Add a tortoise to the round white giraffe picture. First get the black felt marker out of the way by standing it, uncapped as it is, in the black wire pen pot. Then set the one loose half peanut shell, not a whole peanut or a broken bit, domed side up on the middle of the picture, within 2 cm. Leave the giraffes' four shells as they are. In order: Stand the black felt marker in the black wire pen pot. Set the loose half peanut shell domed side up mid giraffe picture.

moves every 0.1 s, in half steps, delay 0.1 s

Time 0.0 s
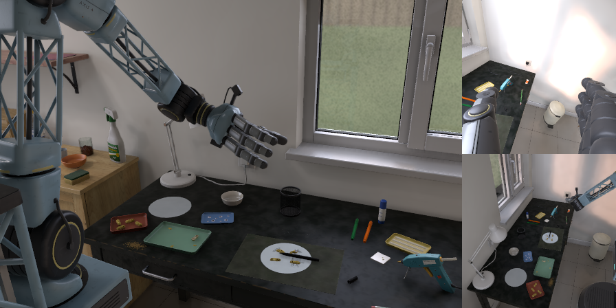C522 R520598496587533464469481407152t500408676i530590678m500590678r470590678e407497453

hold
Ri500503499r500503499
Ri500513494r500513494
Ri500520490r500520490
Ri500528483r500528483
Ri500521485r500521485
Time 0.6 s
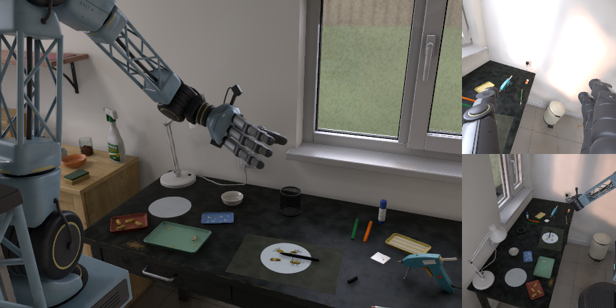C522 R520598496587533464469481407152t500408676i530611668m500590678r470611668e407497453

Ri500511491r500511491
Ri500505496r500505496
hold
Ri500507494r500507494
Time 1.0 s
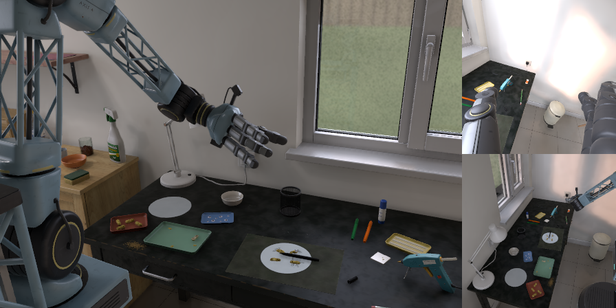C522 R520598496587533464469481407152t500407676i530619662m500590678r470619662e407497453

R503508505502504498500t500504500m500497500
R510518512507512497500t500507500m500493500
R516530521511520498500t500510500m500490500
R521540526513524496500t500510499m500490499
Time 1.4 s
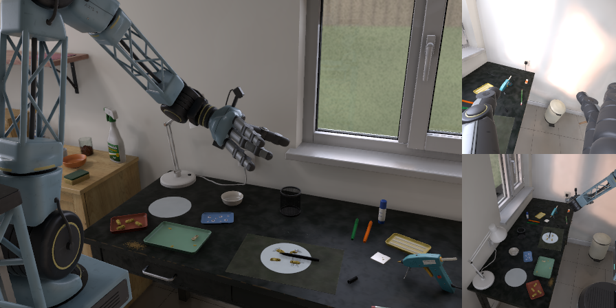C522 R522600498585533460463484408148t500413676i530624657m500585679r470624657e408498457

R523548527515528495500t500510499m500490499
R525552531518532493500t500508500m500490500
R526552533518534493500t500506500m500490500
R527552531518534493500t500506500m500489500
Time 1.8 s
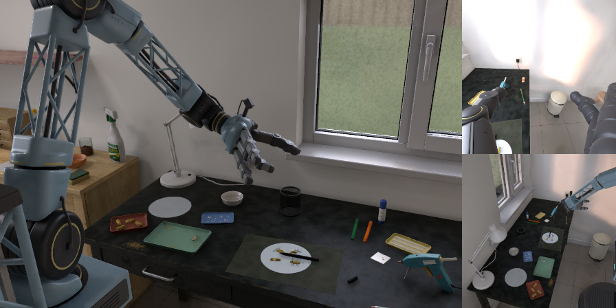C522 R527612505575536444441499420122t500425676i530625657m500570678r470625657e417509482

R527552530518534493500t500507500m500489500
R525550529518534493500t500508500m500489500
R525550529517532495500t500508499m500489500
R525550527517532495500t500508500m500488500
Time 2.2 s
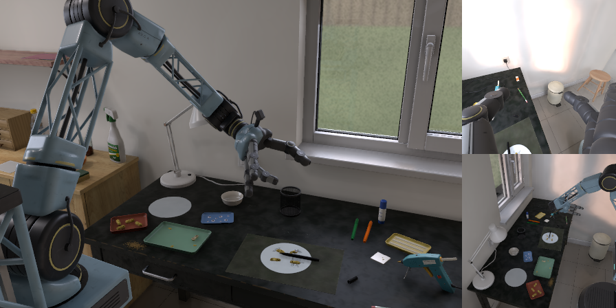C522 R532623511561540431422512438100t500433676i530625657m500556678r470625657e426521499

R524548525518534493500t500508499m500488497
R524548525518534493500t500509500m500488492
R524548525518532493500t500510500m500489488
R524548525518532493500t500510500m500490485
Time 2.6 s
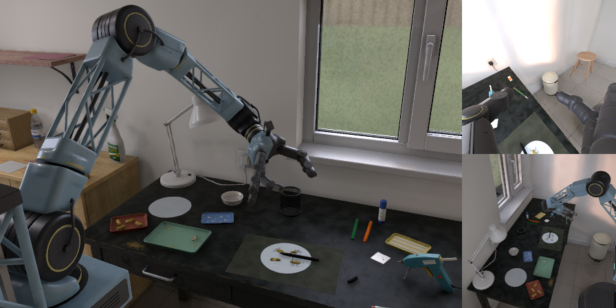C522 R536632516546546424411522459078t500441676i530625657m500542673r470625657e433530507

R522546523518534493500t500509500m500491490
R522546523518534493500t500510495m500490495
R523546521518534493500t500511490m500490499
R521546520518534493500t500511485m500493499
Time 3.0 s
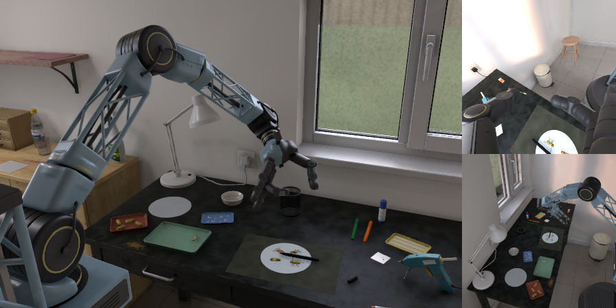C522 R541643521529554421406530486054t500453674i530625657m500530661r470625657e444542514

R519544518518534493500t500510486m500495500
R519544516518534493500t500510491m500495500
R519544516518534493500t500508496
R519544516518534493500t500506500m500498500
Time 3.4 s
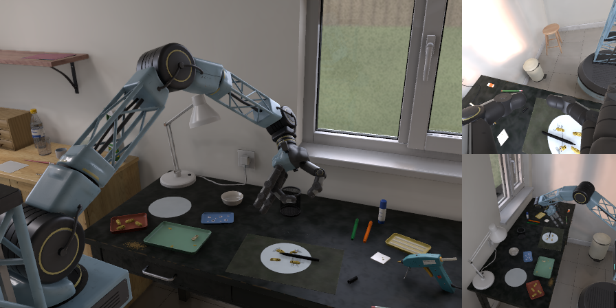C522 R545653525512563423408536515033t500467658i530625657m500522660r470625657e454553517

R519542516518534493500t500505501
R517542516516534493500t500506501
R515542515516534493500t500506500
R514542513518534493500t500501499m500499499
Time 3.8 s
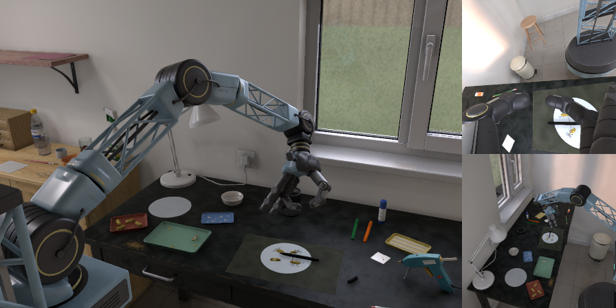C522 R549663530495572431419537545024t500474658i530625657m500521660r470625657e467565516

R516542513518534493500t500502498i500498502m500494497r500498501
R516542511518536493500t500501500i500500499m500499500r500500499
R514542511517536495500t500501500i500499500m500499500r500500499
R513538508517534495500t500502501i500502498m500503502r500502499
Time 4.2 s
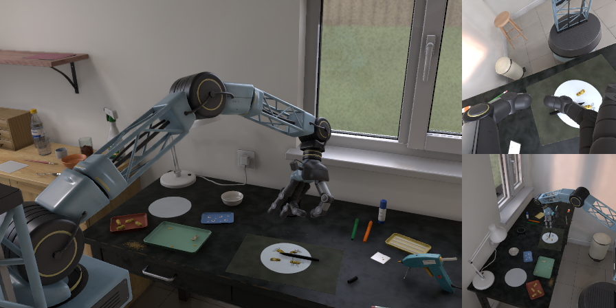C522 R551672533484580442433535566020t500475657i530622659m500518659r470623658e473571514

R513538508516534493500i500503497m500502501
R510540510516536493500i500503497
R511540508518536493500i500505496m500501500
R509538508518536493500
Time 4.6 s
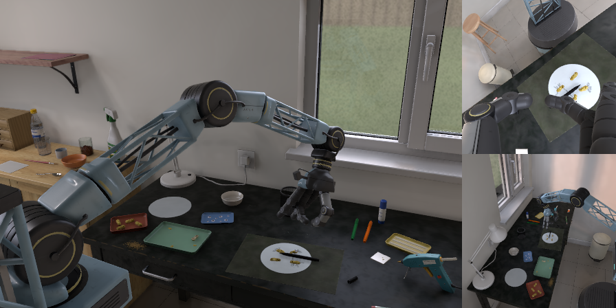C522 R554681535474586457455529584020t500477658i530620661m500520660r470625657e480575510

R509536506517536495500i500505496
R509536508515534495500i500504497
R509538504516534493500i500501498
R505536505518536493500e510486481
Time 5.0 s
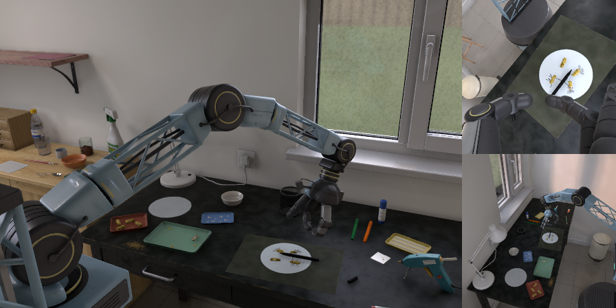C522 R556689537469592474480520596021t500477658i530625657m500521660r470625657e485576505

R506536503517536495500i500501499
R506536503515536495500i500505496
R504536503515534495500i500505496
R504532503515534495500i500502498
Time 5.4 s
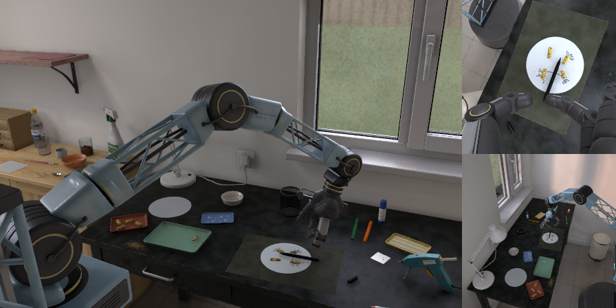C522 R557698539469595496510508599021t500477658i530625657m500521660r470625657e488573500

R504530503515532495500
R502528502513528494500i500501499
R500520500509522496500
R500514500507516497500
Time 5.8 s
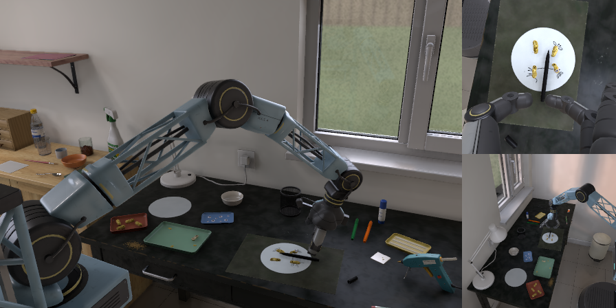C522 R558704539472596509529499596021t500477658i530623659m500521660r470625657e489571497

R500510500504510499500
hold
hold
hold
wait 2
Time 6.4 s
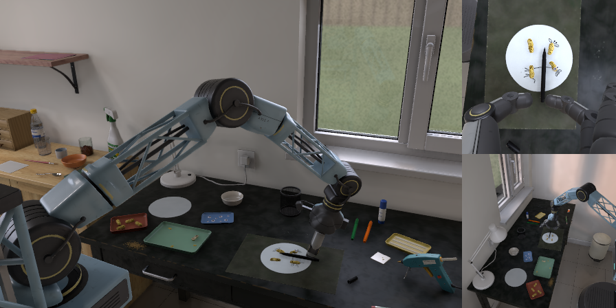C522 R558705539474596513535496594021t500477658i530623658m500521660r470625657e490570495

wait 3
R500502502
R502506502
R501510504
R503510505
R503508505
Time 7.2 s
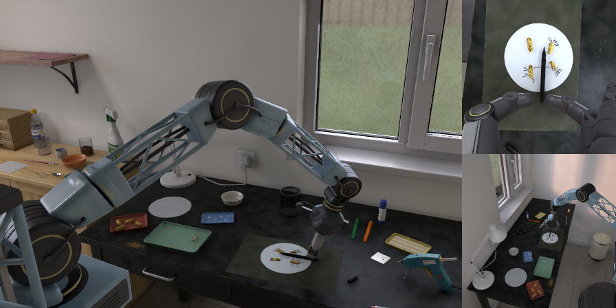C522 R558707540474596513535497594021t500477658i530623658m500521660r470625657e490571496

R503508505
R503508505502498500500
R503508505
R504510503
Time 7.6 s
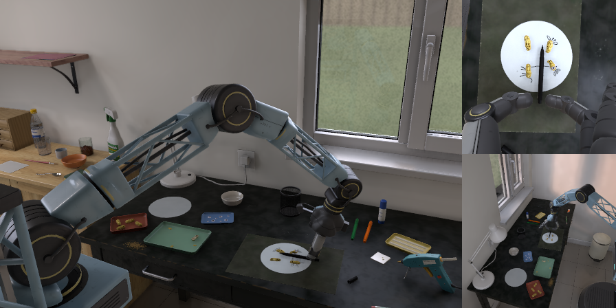C522 R559709541473595514534496594021t500477658i530623658m500521660r470625657e491573496

R504510503
R503508505
R503508505
R501508504
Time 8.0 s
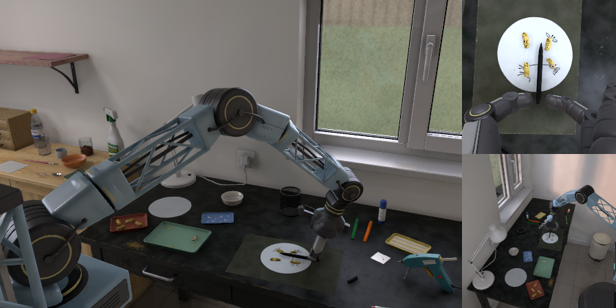C522 R560711542473595514534496594021t500477658i530623658m500521660r470625657e492576496

R501510504
R503510505500498498500
R504510503
R502510502
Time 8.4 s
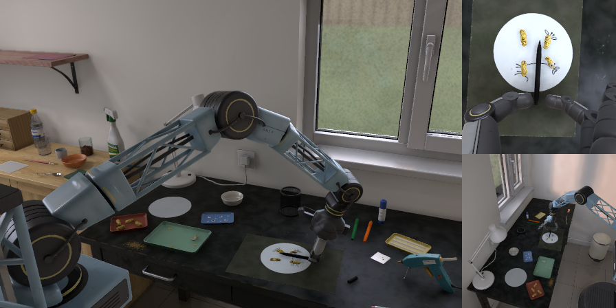C522 R560713543474596514533496594021t500477658i530623658m500521660r470625657e493578497

R502510502
R502510502
R500508500
R500508500
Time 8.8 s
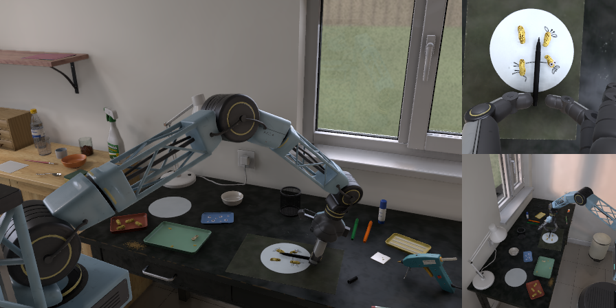C522 R561715543474596514533496594021t500477658i530623658m500521660r470625657e493580497

R500508500
R500508500
R498506500
R498506500
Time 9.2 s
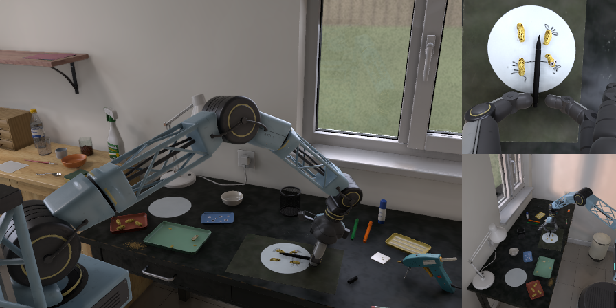C522 R560717543474596514533496594021t500477658i530623658m500521660r470625657e494581497

R500508500
R500508500
R500500500
hold
hold
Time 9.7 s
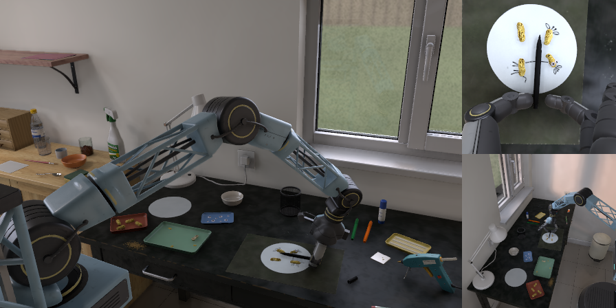C522 R561717543474596514533496594020t500477658i530623658m500521660r470625657e494582497

Rt500499500
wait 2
Rt500502500i500501499m500498500
Rt500505500m500495500
Rm500495500
Rt500504500i500502498m500495500
Rt500503500m500495500
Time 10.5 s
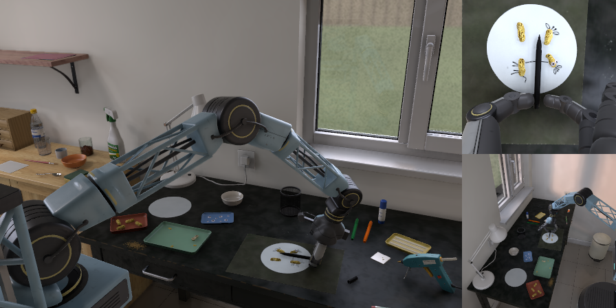C522 R560718543474596514533496594014t500480658i530623659m500517660r470625657e494581497

Rt500503500m500495500
Rt500503500m500495500
Rt500501500m500499500
Rt500501499i500502498m500497498r500499501
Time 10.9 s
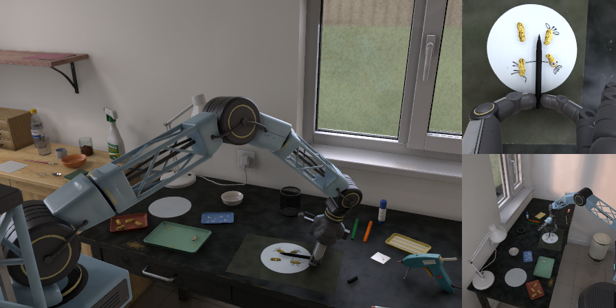C522 R560717543474596514533496594006t500483658i530622659m500512661r470625657e494581497

Rt500502498i500499501m500495496r500496503
Ri500497502m500495497r500494505
Rt500503499i500497503m500495498r500494505
Ri500497502r500492506
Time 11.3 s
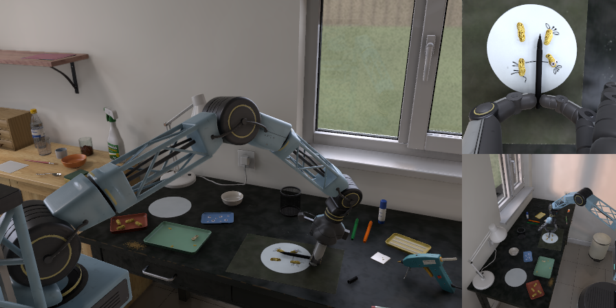C522 R561717543474596514533496594004t500484657i530620661m500511659r470621660e494581497

R500496500t500503499i500494505
R498490498t500504498i500493505m500494497r500492506
R498482498i500493505m500493497r500492506
R500472500t500505497m500492496r500492505
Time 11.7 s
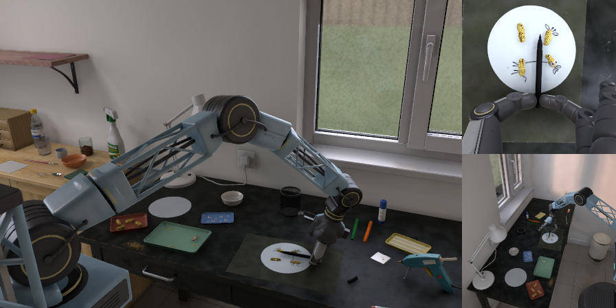C522 R560716543474596514533495594004t500484658i530613667m500511660r470614665e493580497

R502464502t500505498i500494504m500493497r500492505
R501462506498498500500t500503498i500493504m500496498r500492505
R498464520500494492500t500503499i500496502r500493504
R498464542501488484500r500497501
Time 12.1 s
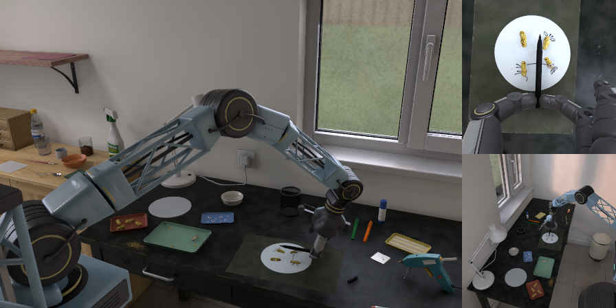C522 R561710543474596513533496594004t500484658i530607671m500511660r470605671e492576496

R495458560502484476500i500498501
R495456568503480472500i500499500r500502499
R494450572504480470500
R496450573502480470500
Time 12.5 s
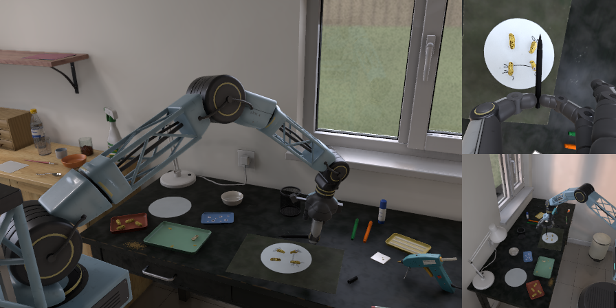C522 R560701555488598513521490597004t500484658i530604672m500511660r470602672e484568502

R496452573502480470500
R496452573504478470500t500503498i500499501e440470536
R494452572504478468500e439470533
R496450575502480468500
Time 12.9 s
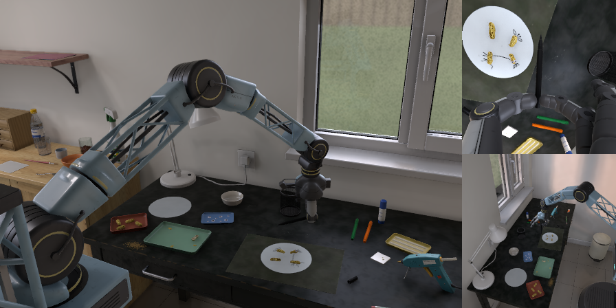C522 R560691571508599515503485599004t500484658i530604672m500511660r470604672e472561509

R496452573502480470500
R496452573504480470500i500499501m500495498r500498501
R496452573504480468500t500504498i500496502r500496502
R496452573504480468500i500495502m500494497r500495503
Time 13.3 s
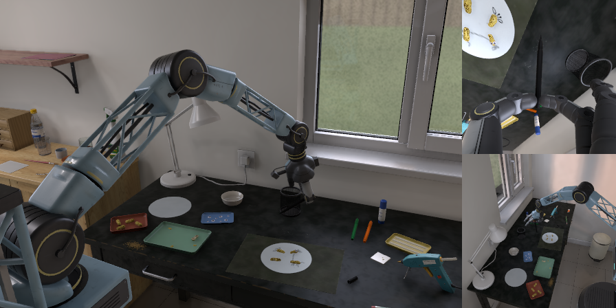C522 R560678589529594520482485597004t500484658i530603673m500511660r470603672e458555516

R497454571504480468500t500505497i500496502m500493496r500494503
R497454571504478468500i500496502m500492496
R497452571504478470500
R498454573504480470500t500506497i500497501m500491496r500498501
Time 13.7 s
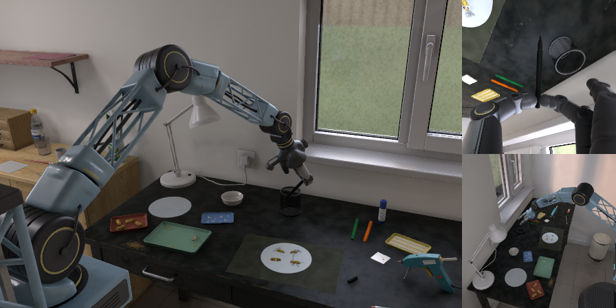C522 R560668604546584528464489593003t500484658i530597675m500511660r470597676e449554521

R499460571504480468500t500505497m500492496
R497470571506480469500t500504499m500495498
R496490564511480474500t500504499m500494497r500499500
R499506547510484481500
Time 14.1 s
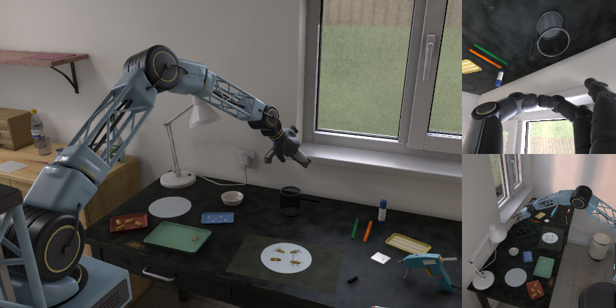C522 R559660618557574537451495587000t500487656i530595676m500506658r470595676e443556525

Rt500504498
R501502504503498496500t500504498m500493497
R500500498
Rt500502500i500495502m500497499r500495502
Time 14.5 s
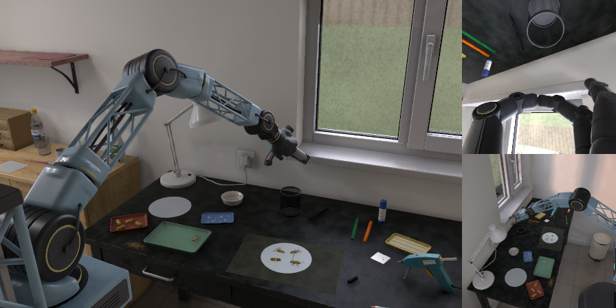C522 R559660625560567544444496583000t500487657i530595676m500506659r470594676e443558527

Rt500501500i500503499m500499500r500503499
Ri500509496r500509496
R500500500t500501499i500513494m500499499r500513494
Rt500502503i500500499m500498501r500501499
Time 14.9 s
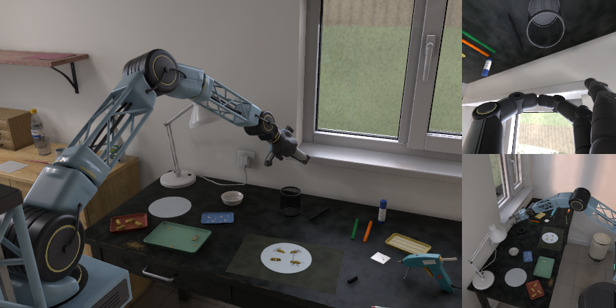C522 R559661624560567544444496583000t500487657i530599674m500507660r470599674e443558527

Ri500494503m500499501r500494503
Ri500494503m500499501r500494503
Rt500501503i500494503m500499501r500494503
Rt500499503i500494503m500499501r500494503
